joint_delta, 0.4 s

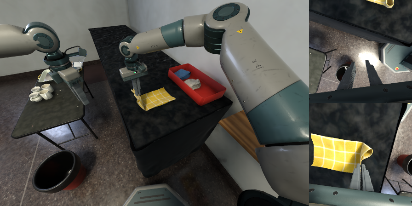R joints 109 4 -115 79 -67 73 44, 642 42 91, 1 -3 -100, -39 92 -3, 3. L joints 117 52 -108 114 106 -87 17, 535 285 161, 0 0 -100, -68 -74 0, 34. Torso joints 547. Base. Head -6 46. Camera 136 -6 523, 69 -7 -72, -10 -100 0

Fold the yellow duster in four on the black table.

R516561496504517509447502 L500500500500499500500500 B500500500 E500500
